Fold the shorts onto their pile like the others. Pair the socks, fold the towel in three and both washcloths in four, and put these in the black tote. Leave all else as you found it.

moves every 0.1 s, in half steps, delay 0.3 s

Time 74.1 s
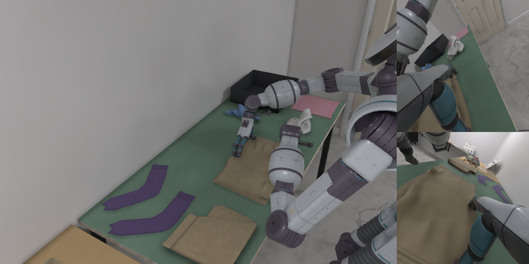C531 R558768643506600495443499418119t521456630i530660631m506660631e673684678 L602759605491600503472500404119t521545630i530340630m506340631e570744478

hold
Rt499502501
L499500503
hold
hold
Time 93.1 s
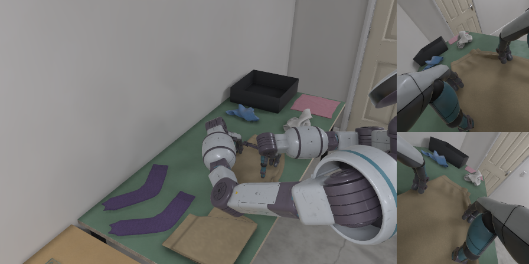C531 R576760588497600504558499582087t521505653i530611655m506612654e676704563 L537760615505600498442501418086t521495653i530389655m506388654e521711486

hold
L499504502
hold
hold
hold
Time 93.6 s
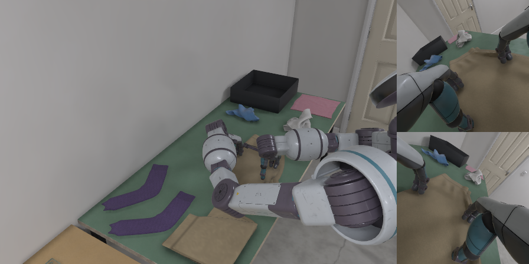C531 R576762588496600504558499582087t521505653i530611655m506612654e676705562 L538763615505600498442502418086t521495653i530389655m506389654e522712486

Rm499499501 L499504502
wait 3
Rt500504500i500497500m500496500 Lt500497500i500504500m500504500
Rt500506500i500495500m500495500 Lt500496500i500505500m500505500
Lt500496500i500505500m500505500
Rt500506500i500495500m500495500 Lt500496500i500505500m500505500
Rt500506500i500495500m500495500 Lt500496500i500505500m500505500
Ri500495500m500495500 Lt500496500i500505500m500505500
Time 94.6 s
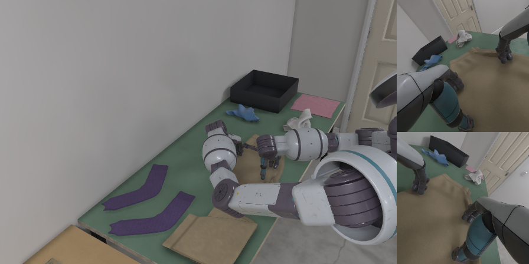C531 R576762588497600504557499582084t521506653i530609655m506610654e676705562 L538763615505600498442502418082t521494653i530392655m506391654e522712486

Rt500506500i500495500m500495500 Lt500496500i500505500m500505500
Rt500506500i500495500m500495500 Lt500496500i500505500m499505500
Rt500506500i500495500m500495500 Lt500496500i500505500m499505500
Rt500506500i500495500m500495500 Lt500496500i500505500m500505500
Rt500506500i500495500m500495500 Lt500496500i500505500m500505500
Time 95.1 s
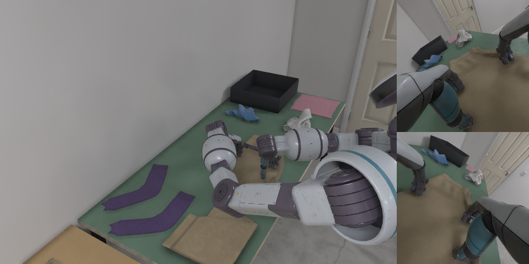C531 R576762588496600504557499582075t521509653i530603655m506606654e676705562 L538763615505600498442502418070t521489653i530399655m506397654e522712486

Ri500495500m500495500 Lt500496500i500505500m500505500
Rt500506500i500495500m500495500 Lt500495500i500505500m500505500
Ri500495500 Lt500495500i500505500m500505500
Rt500506501i500495500m500495501 Lt500495500i500505500m500505500
Ri500495500 Lt500495500i500505500m500505500
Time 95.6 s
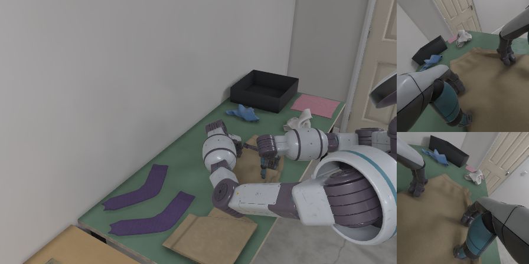C531 R576762588496600504557499582066t521513653i530598655m506600654e676705562 L538763615505600498442502418059t521484653i530406655m506404654e522712486

Rt500506500i500494500m500495500 Lt500495500i500505500m500505500
Ri500494500m500494500 Lt500495500i500505500m500505500
Rt500506500i500494500 Lt500495500i500505500m500505500
Rt500506500i500494500m500495500 Lt500494500i500505500m500505500
Ri500493500m500495500 Lt500494500i500505500m500505500
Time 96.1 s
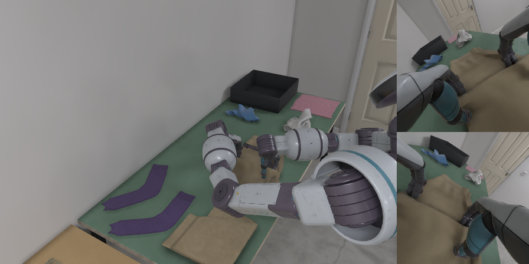C531 R576762588496600504557499582058t521516654i530592655m506595655e676705562 L538763615505600498442502418046t521479653i530414655m506410655e522712486

Rt500506500i500493500m500495500 Lt500494500i500506500m500506500
Rt500506500i500493500m500495500 Lt500494500i500506500m500506500
Rt500507500i500492499m500495500 Lt500494500i500506500m500506500
Rt500507500i500492499m500495500 Lt500493500i500506500m500506500
Rt500508499i500492499m500495500 Lt500493500i500506500m500506500
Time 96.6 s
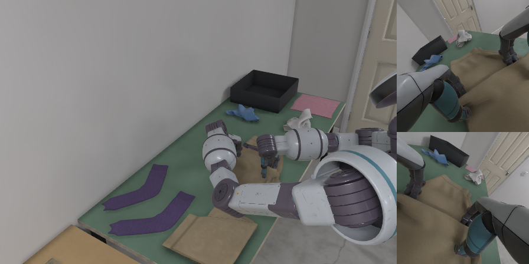C531 R576762588496600504557499582046t521520654i530584655m506588654e676705562 L538763615505600498442502418033t521472654i530421655m506417655e522712486

R500508500501500498500t500508499m500495500 Lt500493499i500507499m500506499
Rt500508500i500494500m500495500 Lt500492499i500507499m500506499
Ri500494500m500495500 Lt500492499i500507499m500506499
Rt500506500i500494500m500495500 Lm500505500
Rt500508499i500493499m500495500 Lt499498500i500506500m500505500
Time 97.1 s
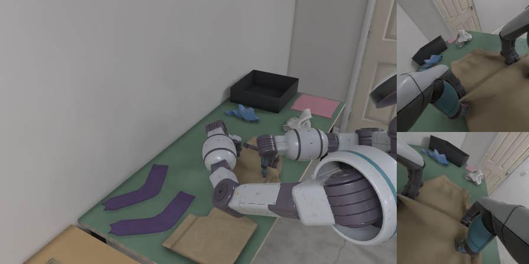C531 R576762588496600504557499582032t521526653i530574655m506581654e676705562 L538763615505600498442502418017t522465654i530429655m506425655e522712486

Rt500509499i500493499m500495500 Li500506499m500506499
Rt500504499i500493499m500495500 Li500501499m500507499
Ri500493499m500495500 Li500500499m500507499
Rm500495500 Li500497500m500507499
Rm500495500 Lt500496499i500497500m500507499
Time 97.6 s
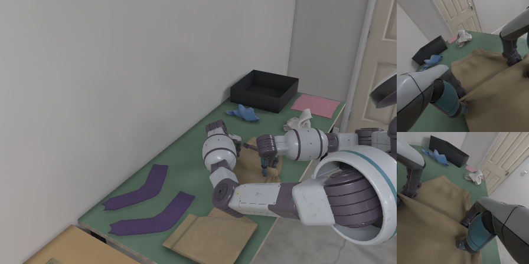C531 R576762588496600504557499582019t521532654i530568655m506574654e676705562 L538763615505600498442502418010t522462654i530435656m506430655e522712486

Rt500502500m500495500 Lt501481495i500510496m500505497
Rt501509499i499495498m500498499 Lt503467489i499519492m501509494
R500510500t502523495i499486495m500494497 Lt504457483i498525488m501512492
Rt503536489i498478490m500490495 Lm501511494
Rt504538486i498475488m501488494
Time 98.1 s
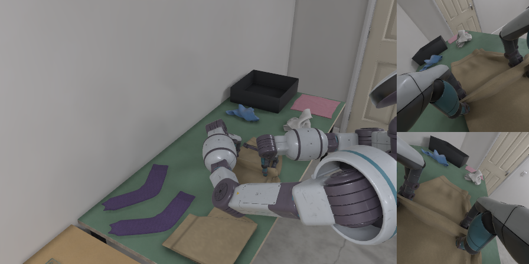C531 R576762588497600504558498582015t521531653i530563655m506568655e676705562 L538763616505600498442502418006t522463654i530439654m506436656e522712486

Rt504537486m501488495
Rt504537486
Lt504459483m501511494
Rt505536486m500490495
Rt505537486m500489495
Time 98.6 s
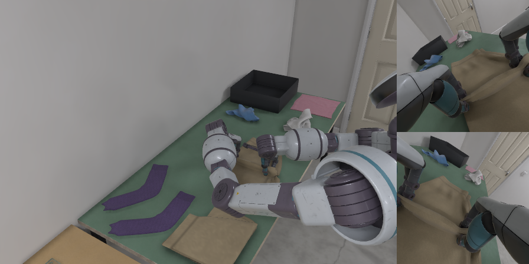C531 R576762588497600504557498582004t521538653i530560654m507564653e676705562 L538763615505600498442501418002t522461654i530439654m505438654e522712486

hold
hold
hold
hold
hold
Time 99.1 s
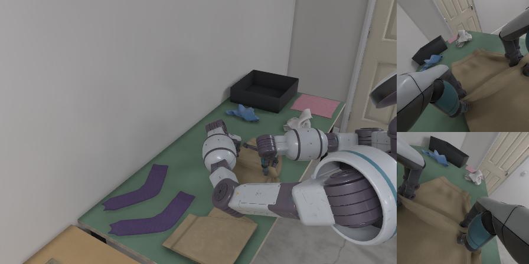C531 R576762588496600504557498582003t520539653i530561654m505563654e676705562 L538763615505600498442501418001t522460654i530439654m504438653e522712486

hold
hold
hold
hold
hold
hold
hold
hold
hold
hold
hold
hold
Rm502489494
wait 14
R502500501 L499496502
R502490501 L499486502
R502476501 L499472502
R500462500e501478512 L500458500
R501450498e499462520 L500448500
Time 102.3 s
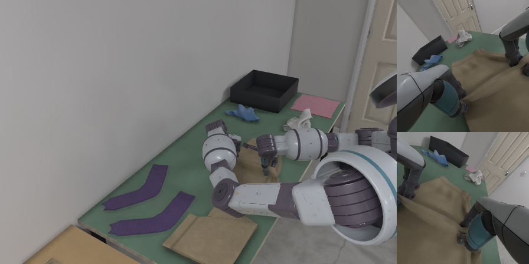C531 R576761588497600504557498582003t521539653i530561654m507563654e676705562 L538762615505600498442501418001t522460654i530439654m504438653e522712486

R501446498e500444527 L499444497
R502444501e501436530 L500444500
R501444503e501434530 L498442499500498500500
R501444503497496501500e505442525 L499444497500496500500
R502442501497494501500e507448522 L497444496500494500500
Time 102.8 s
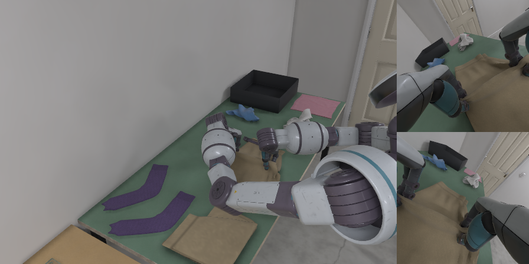C531 R576752588497600505557498582003t521539653i530561654m507563654e676698566 L538752615505600498442501418001t522460654i531439654m504438653e519710486

R502442501497494501500e507452517 L497442496497494501500
R504444502497494501500e505452516 L498442495497496501500
R503448504e507446517 L498446495499496502500
R503454504498496499500e505440516 L496456494500496500500
R501464503498496499500e504446513 L496464496500496500500
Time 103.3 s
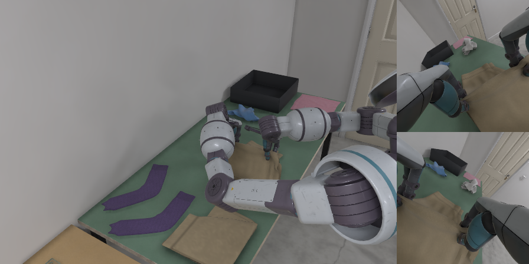C531 R576738588496600504555499584003t521539653i530561654m507563654e677684572 L537738615505600498445501416001t522460654i531439655m504438653e516705486

R499470502e504458511 L495472497
Re504480506 L499488497498498499500
R500494500
hold
hold
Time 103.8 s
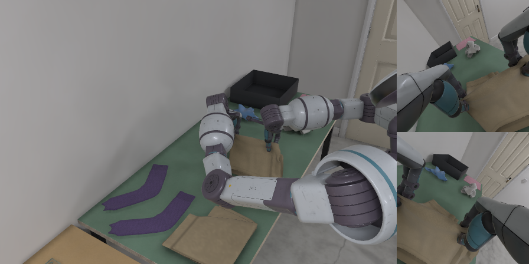C531 R577727589496600503552500585003t521539653i530561654m507563654e678671575 L536727614504600498448500415001t522460654i531439655m504438653e513702487

hold
hold
hold
hold
R502488501500498500500e504474504 L500488500
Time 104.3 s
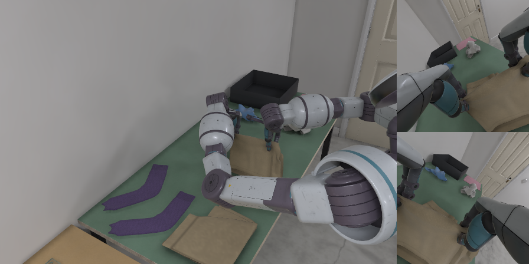C531 R577726589496600503552500585003t521539653i530561654m507563654e678670576 L536726614505600497448500414001t522460654i531439655m504438653e513702487

R502472501500496500500e504446509 L498472499499498502500
R501450503500494500500e507416513 L499452497501494503500
R504440502498492499500e505402512 L499444493500492500500
R503430504498492499500e507392508 L496436489500492500500
R501426503498490499500e507386504 L494428490502490501500
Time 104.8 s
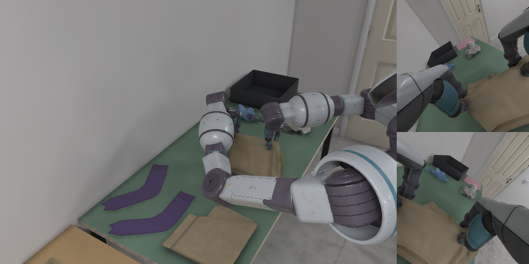C531 R577724589496600503551500586003t521539653i530561654m507563654e678665577 L536724614505600497449500414001t522460654i531439655m504438653e513700487

R501428503498490499500e507388499 L493430487501490503500
R501434503498490499500e511410496 L492438485499490502500
R501438503498488499500e512440495 L492440485499490502500
R499444502498486499500e513462496 L491444482500488500500
R499450502498482499500e515476497 L490452479500482500500
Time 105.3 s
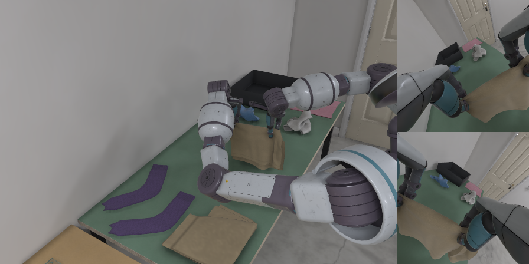C531 R577708590497600502544500590003t521539653i530561654m507563654e680639578 L535708612504600498456500410001t522460654i531439655m504438653e509696487

R496452503500480500500e520474497 L488452476500478500500
R495452502500476500500 L484450469501476503500
R493456501498476499500 L485456463501476503500
R490460502498476499500 L482462460499476502500
R489464504500476500500 L481466459500476500500e473490473
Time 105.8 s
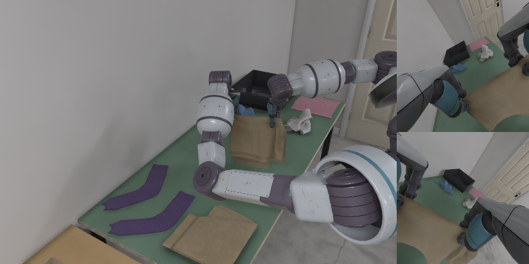C531 R577695591497600501532500595002t521539653i530561654m507563654e683628577 L533695607503600499468500405001t522460654i531439655m504438653e505692485

R489472504500476500500 L481474459499476502500
R490480502500476500500 L481480459499478502500
R488488501500476500500 L483488458499478502500
R488490501500476500500 L482492460500476500500
R485492499500476500500 L483494458497476501500
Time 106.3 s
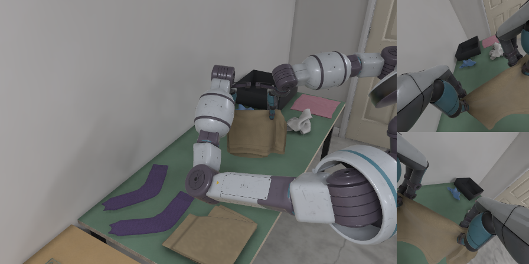C531 R574685591498600500511500599002t521539653i530561654m507563653e687624576 L528685597502600500489501401001t522460654i531439654m504438653e498690479

R484492496500476500500 L483494458497476501500
R480494495500476500500e504512502 L483492458499476502500
R480494495500476500500e504512502 L484494456499476502500
R477498493500476500500e499508502 L483496453499476502500
R475494492500476500500e496500500 L483496453499476502500
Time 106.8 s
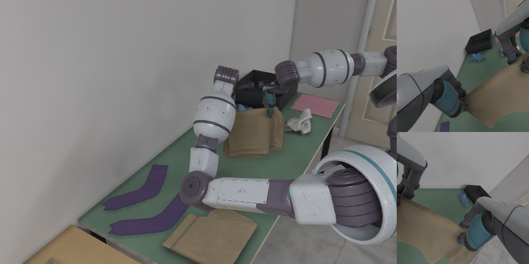C531 R571683591499600500491500600002t521539653i530561654m507562653e689624576 L524683587501600500509500400001t522460654i531439654m504438653e494691471

R474496489500476500500e497504501 L484498452497476501500
R474496489500476500500m500489495e496500500 L483496453497478501500
R474498489500478500500 L487498455499478502500
R476500490500480500500 L487500460499480502500
R479498492500484500500t504537485 L489498468500484500500
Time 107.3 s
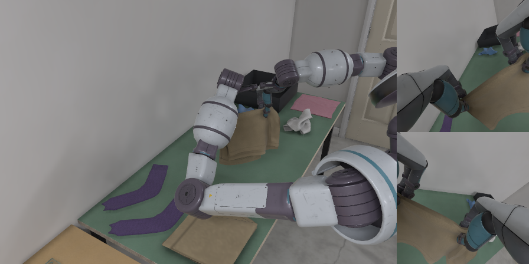C531 R565682589500600500470500595002t522539653i530561655m507562653e689625576 L520682575501600501530500405001t521460654i531439654m504438654e490693464

R486500493498488499500 L492500476498490499500
L496500487497494501500
hold
hold
hold
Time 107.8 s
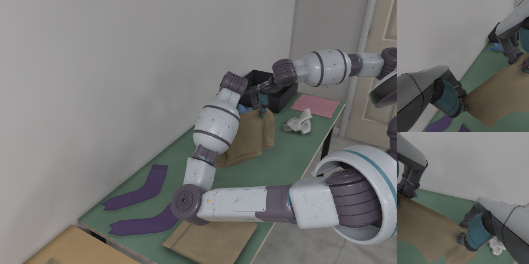C531 R559681587500600500456500590002t522539653i530561655m506562654e687626577 L517681566501600501544500410001t521460654i531439654m504438654e488694459

hold
B500500502
B500500510
B500500524
B500500540
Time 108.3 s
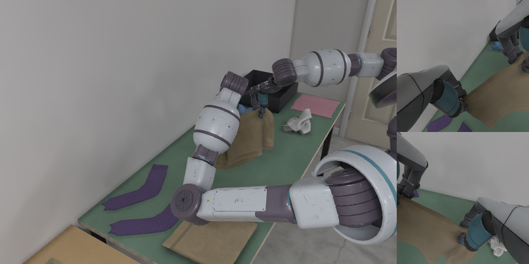C531 R559681586500600500455500589002t522539653i530561655m506561654e687626577 L517682566500600500545500411001t521460654i531439654m504438654e488694459

R496500498 B500500554
B500500565
B500500573
B500500578
L501498498 B500500579
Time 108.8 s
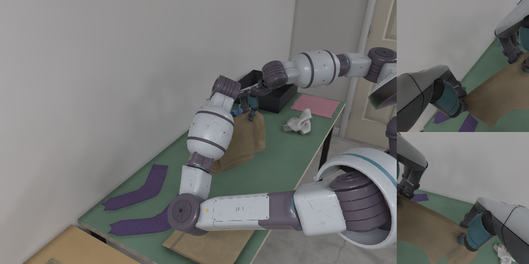C531 R543682578500600499446500584002t522539653i530561655m506561654e671626580 L504682553500600500554500416001t521460654i531439654m504438654e485694444

B500500577
B500500571
B500500562
B500500549
B500500535
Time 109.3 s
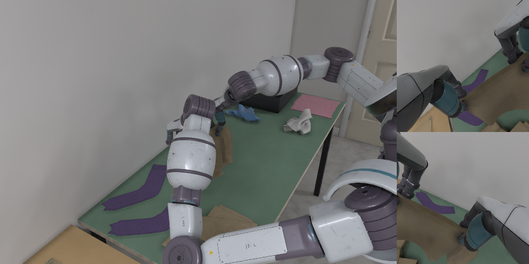C531 R506682547500600500426501567002t522539653i530561655m506561654e629626583 L474682513500600500574500433001t521460654i531439654m504438654e485694403

B500500520
hold
hold
hold
hold
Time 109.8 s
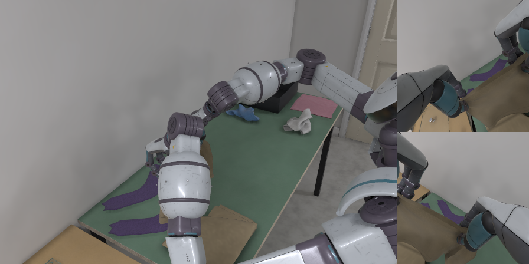C531 R488682524501600500416500555002t522539653i530561655m506561654e603626579 L462682485500600500584500445001t521459654i531439654m504438654e490694378

hold
hold
hold
hold
hold
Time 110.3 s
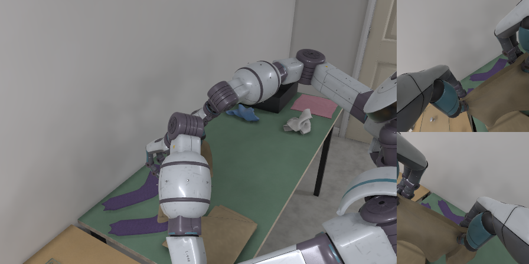C531 R488682524500600500416500555002t522539653i530561655m506561654e604626580 L462682486500600500584500445001t521459654i531439654m504438654e490694379

L500500500
hold
hold
hold
hold
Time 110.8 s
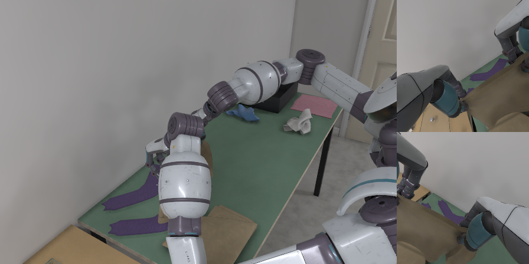C531 R488682524500600500416500555002t522539653i530561655m506561654e603626580 L462682485500600500584500445001t521459654i531439654m504438654e490694378

hold
hold
hold
hold
hold
hold
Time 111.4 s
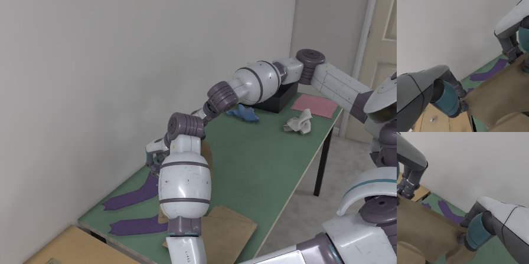C531 R488682524500600500416500555002t522539653i530561655m506561654e603626580 L462682485500600500584500445001t521459654i531439654m504438654e490694379

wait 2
R499508498 L499506498
R497516495501500502500 L498516494501500502500
R497530492502500503500 L496528491502500503500
R496536491 L495536489502500503500
R496542491502498503500 L495542489502500503500
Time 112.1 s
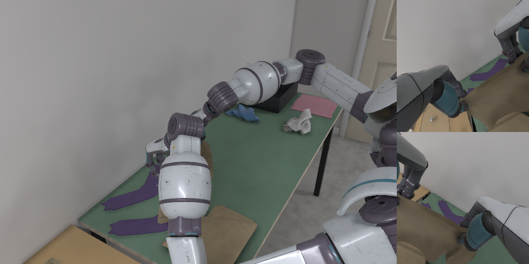C531 R488683524500600500416500555002t522539653i530561655m506561654e603626580 L462682485500600500584500445001t521459654i531439654m504438654e490694378

R496544493503498505500e496518501 L495546489503500505500
R498546494504500507500 L497546492504500507500
R502544496506500506500 L503546493504500507500
R512542492506500506500 L511542491504500507500
R520542490505500508500 L517542486505500508500
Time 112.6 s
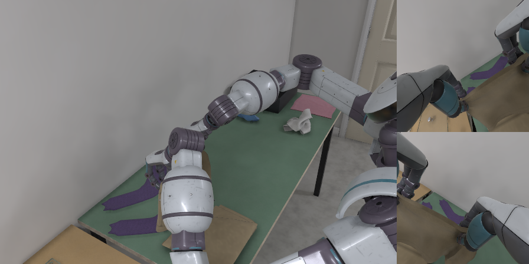C531 R486693522497600502416496554002t522539653i530561655m506561654e602631579 L461692483497600502584504445000t521459654i531439654m504438654e494700372

R528540484505500508500 L526540481505500508500
R533540481505500508500e509518506 L531540478505500508500
R534538478505500508500 L534538475505500508500
R534536478507500510500 L532538476507500510500
R534538478508500509500 L532538476507500510500
